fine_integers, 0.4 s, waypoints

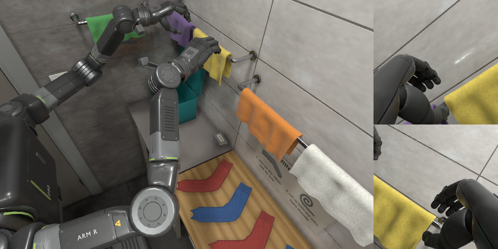R 642 68 1400, 69 39 -61, 57 24 79, 41, tips 15 19 124, 21 75 125, 4 75 126, -13 76 122, -28 77 110. L 672 291 1416, 76 -6 -64, -64 6 -76, 40, tips 15 -20 124, 21 -74 125, 4 -74 125, -13 -75 122, -28 -77 109. Base. Camera 310 -476 1755, 30 61 -73, 90 -44 0
64219,6807,139993,13327,21128,10746,4104,1451,1898,12427,2089,7498,12537,398,7505,12552,-1297,7551,12156,-2798,7720,10950,67235,29093,141601,-16396,17838,-8237,3967,1515,-1965,12383,2130,-7416,12536,368,-7448,12516,-1264,-7507,12152,-2793,-7691,10940,0,0,0

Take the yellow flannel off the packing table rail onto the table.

70742,9412,140605,15914,19692,8216,4266,1451,1798,12427,2089,7598,12537,399,7581,12551,-1297,7651,12156,-2796,7797,10950,70711,28245,140674,-16563,18830,-7874,4363,1525,-1838,12384,2130,-7616,12536,369,-7587,12515,-1263,-7625,12152,-2789,-7807,10938,-1,2,0
